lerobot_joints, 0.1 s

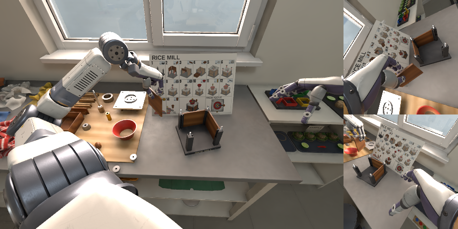R joints 79 4 -39 46 84 -92 -19, 640 20 220, -39 19 -90, 45 89 0, 96, tips 15 -12 123, 21 106 124, 4 106 125, -13 107 122, -28 104 102. L joints -15 69 42 122 83 -86 3, 412 428 191, 0 1 -100, -96 29 1, 1, tips 16 -40 123, 23 -57 124, 7 -55 125, -10 -43 56, -22 -42 51. Torso joints 674. Base. Camera 110 56 540, 53 49 -69, 68 -74 0
{"right_j1.pos": 78.8, "right_j2.pos": 4.1, "right_j3.pos": -39.5, "right_j4.pos": 45.9, "right_j5.pos": 83.6, "right_j6.pos": -92.3, "right_j7.pos": -18.9, "right_grip.pos": 100, "right_thumb_x.pos": 15.0, "right_thumb_y.pos": -12.1, "right_thumb_z.pos": 123.1, "right_index_x.pos": 21.1, "right_index_y.pos": 105.7, "right_index_z.pos": 124.2, "right_middle_x.pos": 4.0, "right_middle_y.pos": 106.4, "right_middle_z.pos": 125.3, "right_ring_x.pos": -12.5, "right_ring_y.pos": 106.7, "right_ring_z.pos": 121.6, "right_little_x.pos": -28.1, "right_little_y.pos": 104.4, "right_little_z.pos": 102.2, "left_j1.pos": -15.1, "left_j2.pos": 69.3, "left_j3.pos": 42.4, "left_j4.pos": 122.4, "left_j5.pos": 82.8, "left_j6.pos": -85.7, "left_j7.pos": 3.0, "left_grip.pos": 1, "left_thumb_x.pos": 15.6, "left_thumb_y.pos": -40.1, "left_thumb_z.pos": 123.4, "left_index_x.pos": 22.9, "left_index_y.pos": -56.5, "left_index_z.pos": 124.4, "left_middle_x.pos": 7.0, "left_middle_y.pos": -55.2, "left_middle_z.pos": 124.8, "left_ring_x.pos": -10.1, "left_ring_y.pos": -43.1, "left_ring_z.pos": 56.0, "left_little_x.pos": -21.8, "left_little_y.pos": -41.6, "left_little_z.pos": 51.1, "t1.pos": 674.4, "forward.pos": 0.0, "left.pos": 0.0, "turn_left.pos": 0.0}

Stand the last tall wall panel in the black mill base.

{"right_j1.pos": 78.7, "right_j2.pos": 4.2, "right_j3.pos": -39.4, "right_j4.pos": 46.0, "right_j5.pos": 83.6, "right_j6.pos": -92.3, "right_j7.pos": -18.9, "right_grip.pos": 100, "right_thumb_x.pos": 14.9, "right_thumb_y.pos": -12.0, "right_thumb_z.pos": 123.1, "right_index_x.pos": 21.1, "right_index_y.pos": 105.6, "right_index_z.pos": 124.3, "right_middle_x.pos": 3.9, "right_middle_y.pos": 106.3, "right_middle_z.pos": 125.3, "right_ring_x.pos": -12.6, "right_ring_y.pos": 106.7, "right_ring_z.pos": 121.6, "right_little_x.pos": -28.2, "right_little_y.pos": 104.3, "right_little_z.pos": 102.2, "left_j1.pos": -11.2, "left_j2.pos": 79.4, "left_j3.pos": 31.8, "left_j4.pos": 125.4, "left_j5.pos": 88.2, "left_j6.pos": -75.8, "left_j7.pos": 6.9, "left_grip.pos": 0, "left_thumb_x.pos": 15.9, "left_thumb_y.pos": -57.1, "left_thumb_z.pos": 116.4, "left_index_x.pos": 21.5, "left_index_y.pos": -48.6, "left_index_z.pos": 121.3, "left_middle_x.pos": 5.8, "left_middle_y.pos": -46.1, "left_middle_z.pos": 120.4, "left_ring_x.pos": -10.1, "left_ring_y.pos": -42.8, "left_ring_z.pos": 55.9, "left_little_x.pos": -21.4, "left_little_y.pos": -41.6, "left_little_z.pos": 51.1, "t1.pos": 674.4, "forward.pos": 0.1, "left.pos": -0.1, "turn_left.pos": 0.0}
